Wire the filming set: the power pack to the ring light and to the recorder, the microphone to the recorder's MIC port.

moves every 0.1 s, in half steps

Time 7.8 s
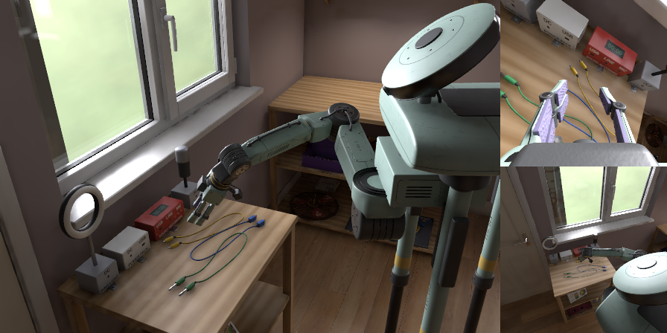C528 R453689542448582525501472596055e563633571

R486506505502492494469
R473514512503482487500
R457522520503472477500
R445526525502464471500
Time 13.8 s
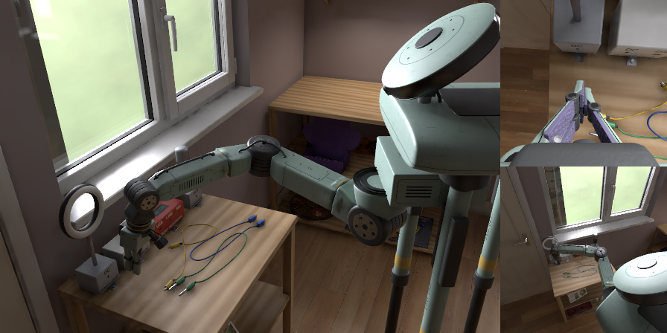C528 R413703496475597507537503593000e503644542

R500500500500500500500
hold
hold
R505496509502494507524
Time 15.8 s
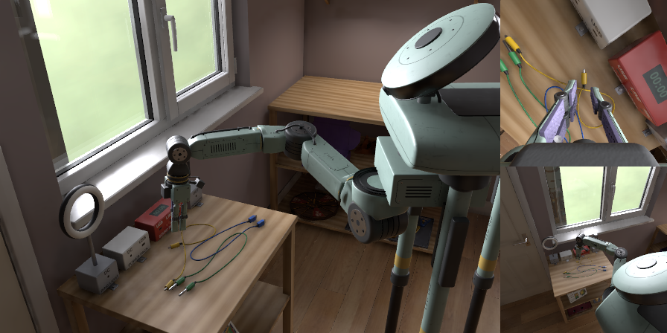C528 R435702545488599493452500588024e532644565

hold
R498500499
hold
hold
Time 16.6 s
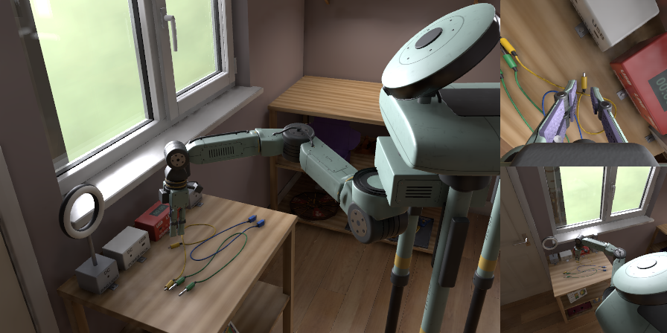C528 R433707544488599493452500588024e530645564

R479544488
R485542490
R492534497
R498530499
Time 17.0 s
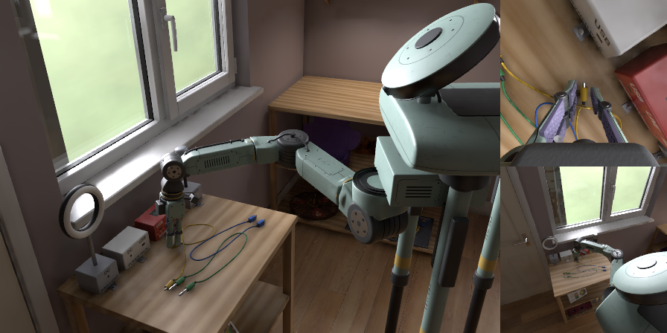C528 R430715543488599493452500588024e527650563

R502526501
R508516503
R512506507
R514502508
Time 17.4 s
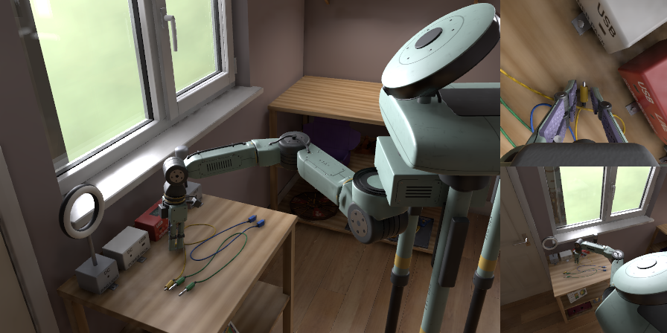C528 R432718544488599494452500588024e528652564

R514502508
R512500507e515494507
R511500506e513492505
R508500503
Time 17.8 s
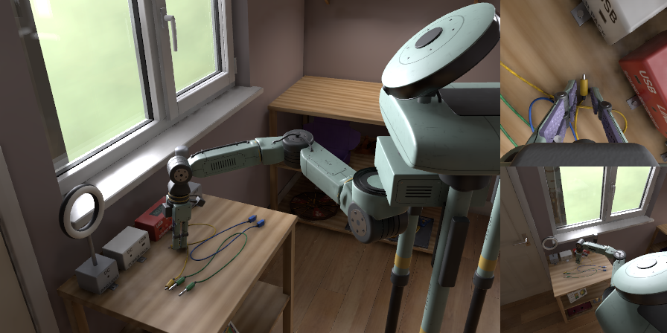C528 R435718545488599494452500588024e531651565

R504500501
R502500501
hold
hold
hold
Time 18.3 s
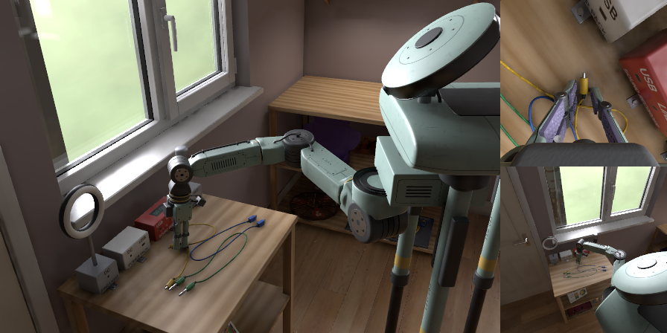C528 R435718545488599494452500588024e531651566

R500500500500498500476
hold
hold
hold
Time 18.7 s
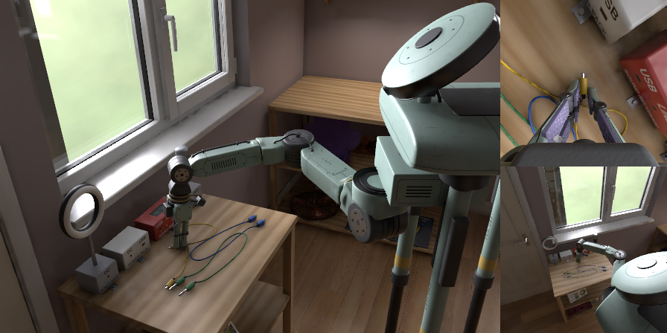C528 R435718545488599493451500587012e531651566

hold
hold
hold
hold
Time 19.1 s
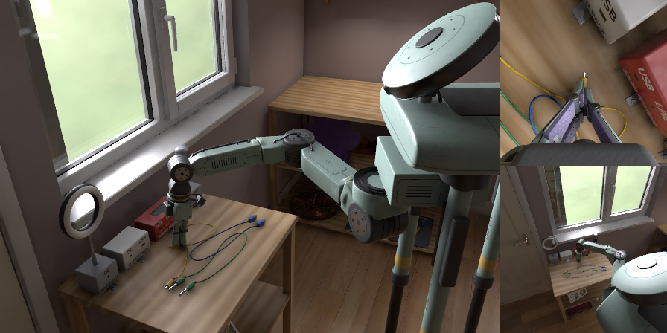C528 R435717545488599494451499587000e531651566

hold
hold
hold
hold
hold
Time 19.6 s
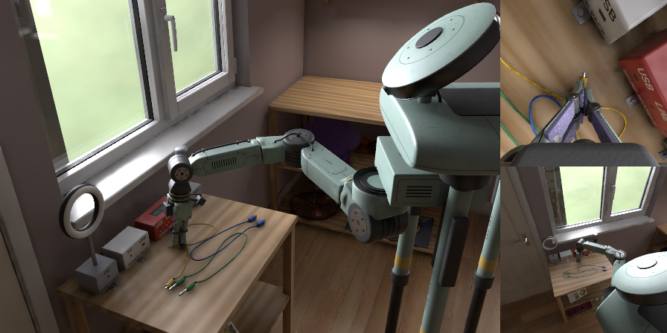C528 R435717545488599494451499587000e531651566

R501506498498500499518
R501494498
R500482497
R501470493
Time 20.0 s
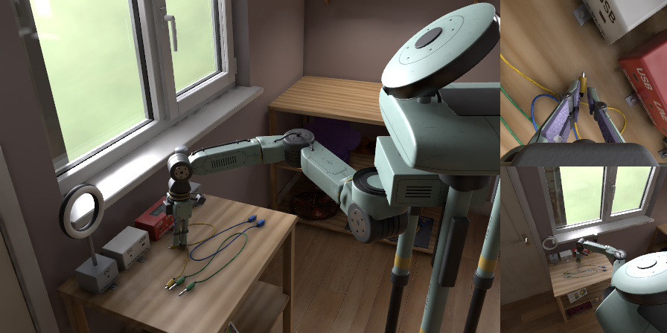C528 R435716545488599493451500587018e531650565

R501466488
R503474487
R501484488
hold
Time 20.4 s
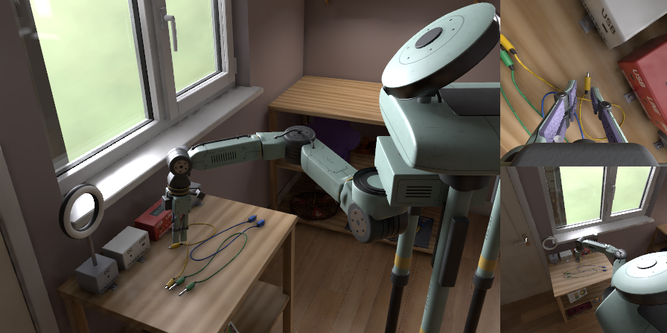C528 R435710543488599493451500587024e531648565

hold
hold
hold
hold
R492510504500506500500
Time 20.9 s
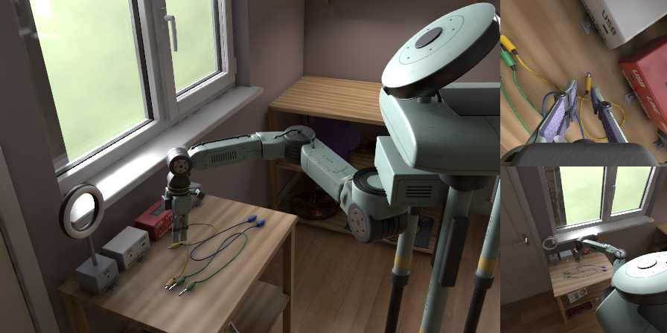C528 R435710543488599493451500587024e531648565

R485520506500510500500e489502494
R486528505500508500500
R493528502
R499530502
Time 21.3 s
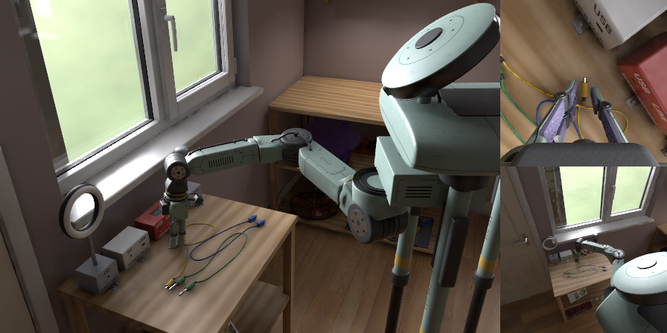C528 R433716543488599493456501590024e529650564

R500526503
R506518502
R509510505
R511504506
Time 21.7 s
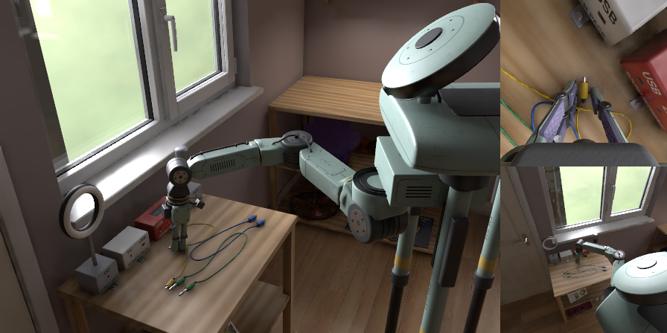C528 R434719544488599493456500590024e530652565

R511504506
R509504505
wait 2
R502504501
hold
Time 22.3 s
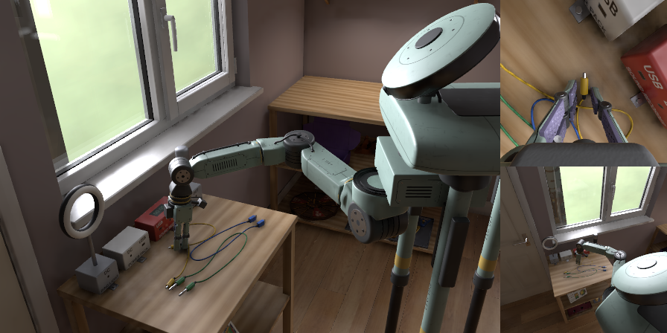C528 R435719545488599493456501590024e532652566

hold
R502504501502500501476
hold
hold
hold
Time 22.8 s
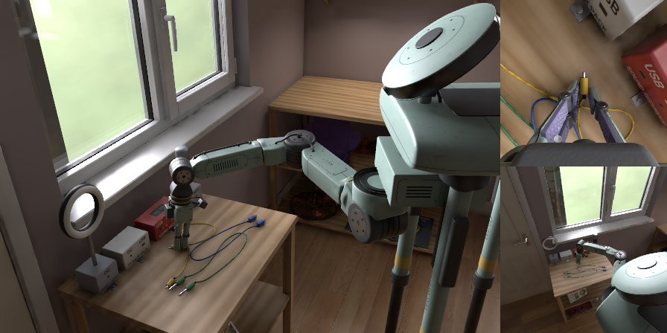C528 R436719544487599494456500590013e532652566

hold
hold
hold
hold
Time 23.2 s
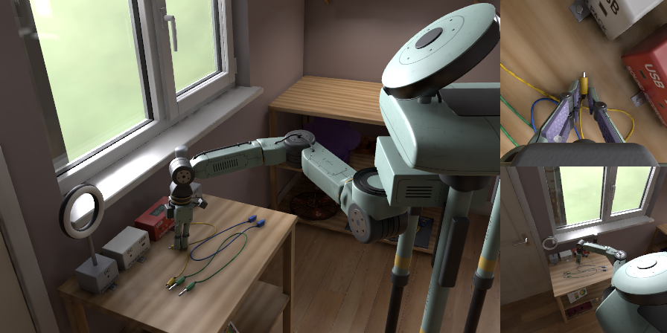C528 R436719545487599494456500590012e532652566

R499496502
R499482502
R498462499502502501500e504474498
R498442496502504504500e507462498
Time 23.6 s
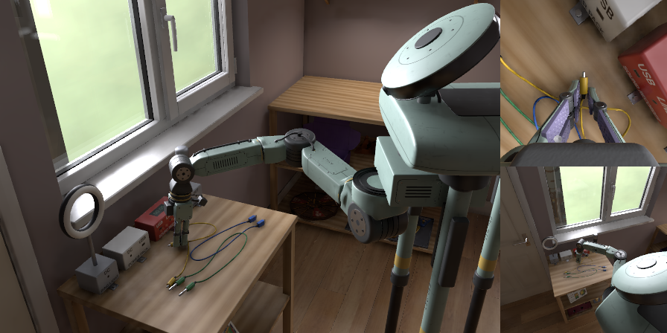C528 R436715545487599494456499590012e532649566

R494430482508514516500e522452502
R486426466516532535500
R474434442511550544500
R462448419495566545500
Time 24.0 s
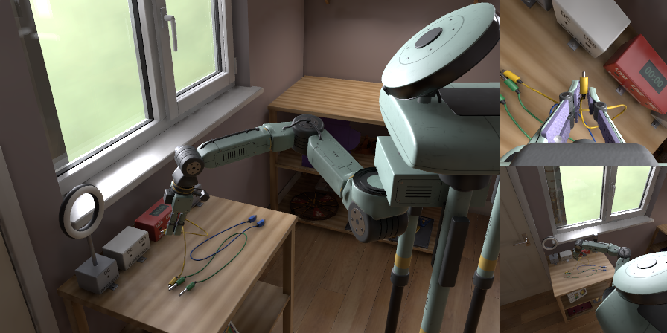C528 R433700538466594507479485597012e537638566

R451478413482574524500e448482469
R449510419472574493500e404500448
R448536434469564471500e385520433
R450552453477548462500
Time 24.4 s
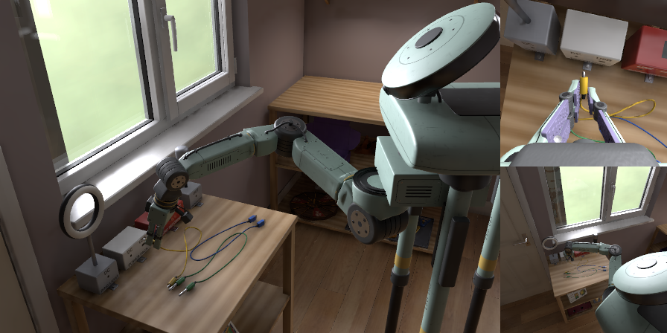C528 R422701521471595510531500595012e520638556

R458552475485532468500
R469544494494516482500
R479530504
R488518506
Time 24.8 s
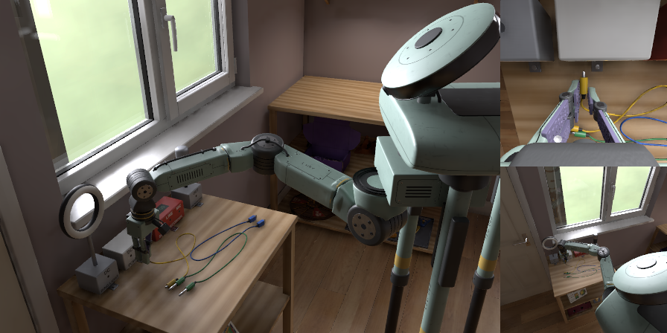C528 R415710518488599506545500589012e507645546

R493510505
hold
R499500502
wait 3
R498500499500498500500
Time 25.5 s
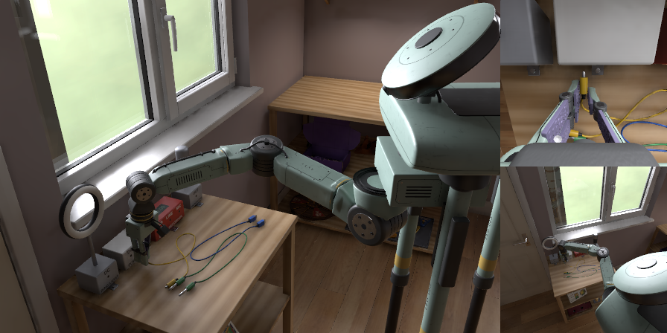C528 R414712519488599506545500590012e506646546

R496500499500496500500
R492500501
R490500503
R490500503
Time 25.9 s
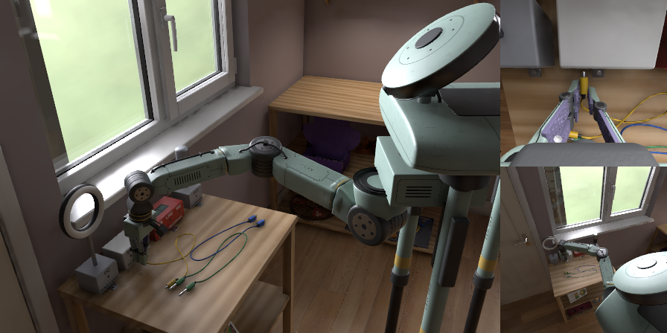C528 R412712519488599506543500590012e505647545

R492500504
R492500504
R491500505
R489500504
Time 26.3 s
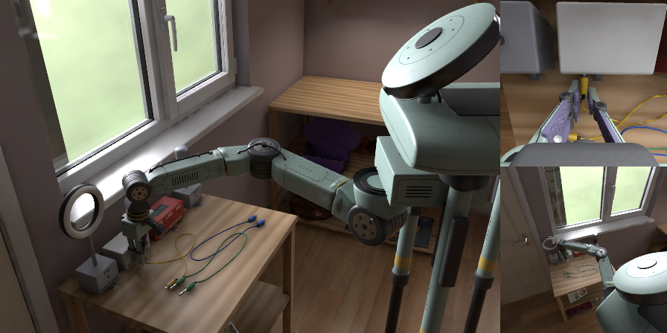C528 R411712520488599506543500590012e504648544

R486500505
R485500506
R485500506
R485500506
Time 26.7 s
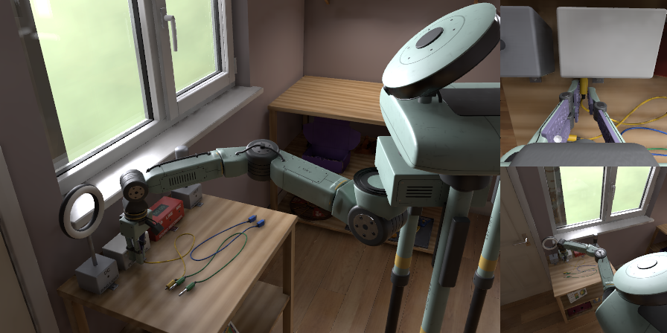C528 R409712520489599506543500590012e503648542

R488500506e498494496
hold
hold
hold
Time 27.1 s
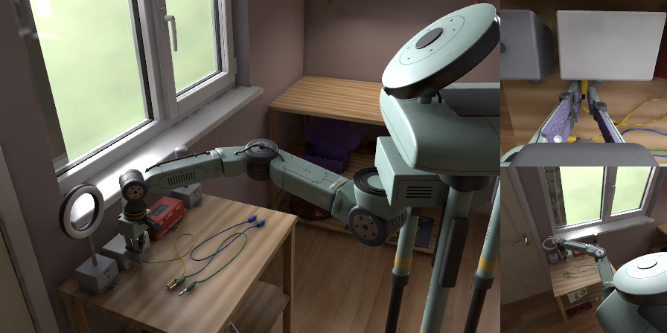C528 R409712520489599506543500590012e503647542

R493500502
R497500500
R500500500
R501500498
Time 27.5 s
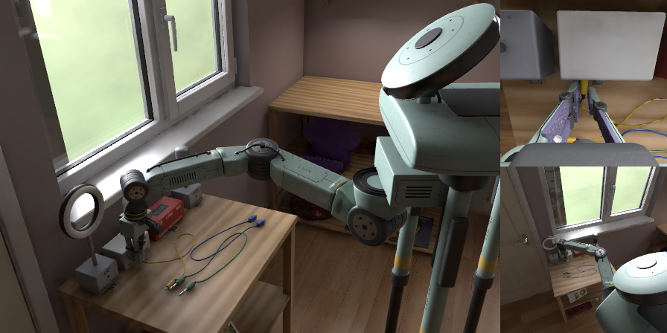C528 R409712520488599506543500590012e503647542

hold
R501498498
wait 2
R501498498500500500512
hold
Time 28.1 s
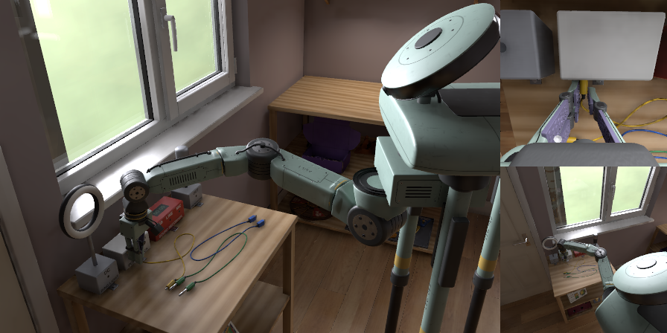C528 R409712520487599506543500590014e503647543

hold
hold
hold
hold
R503494500
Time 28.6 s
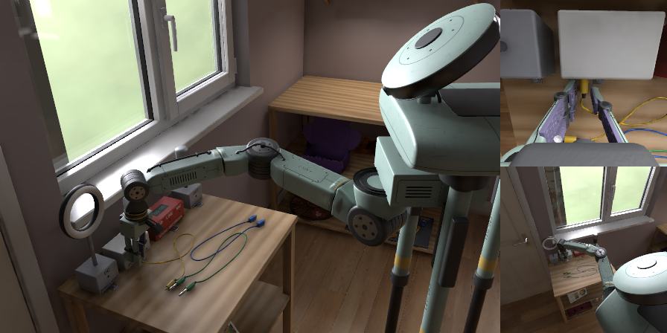C528 R409712520487599506543500590025e503647543

R507482498
R515464494500494503500
R523448493503486510500
R533448493511468521500e559458548
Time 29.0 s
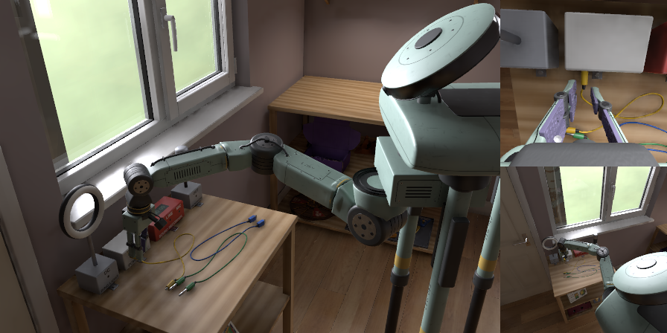C528 R412705519484598506539500592025e507643546

R541460496520446536500e585458567
R548474497529428541500e600468570
R551482497537420537500e596476560
R549488495544418525500e579476542
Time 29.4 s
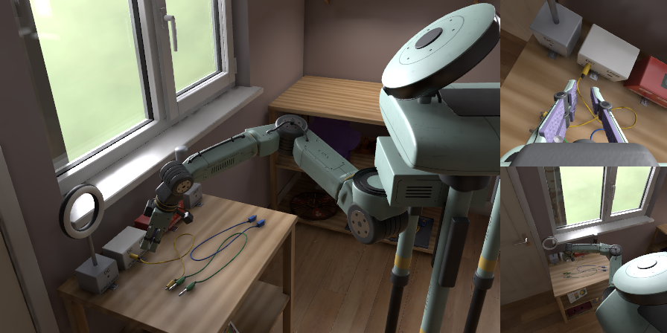C528 R422698518454588511494484599024e526636559

R551492494550416511500e565476528
R549498495551416499500e547498521
R545502497550420485500e530498513
R542508498543420470500e512496504
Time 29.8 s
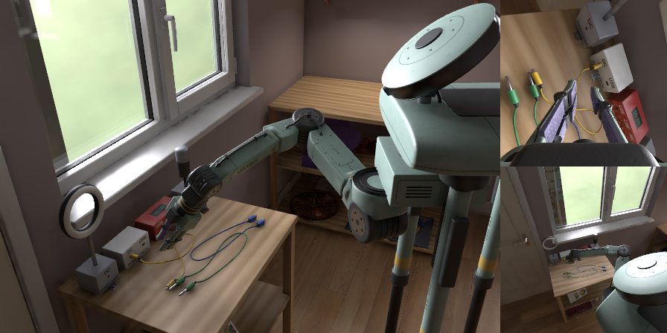C528 R432697517446583511440452564025e537633564

R540512498535422456500e490512500
R536520500523420444500e468522493
R528526499509424436500
R524530498500436439500
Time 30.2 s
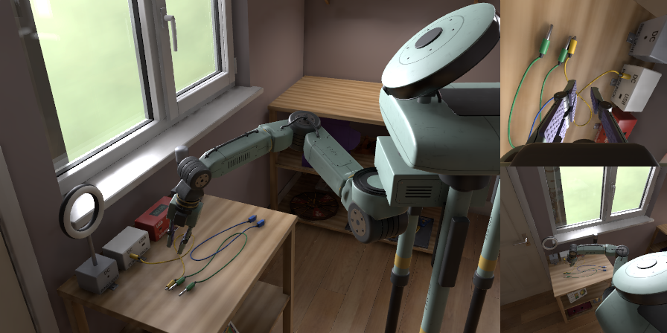C528 R440701517475597503404475511025e532636563

R520536498494448449500
R511534499493466467500
R506526499
R503516500500496497500
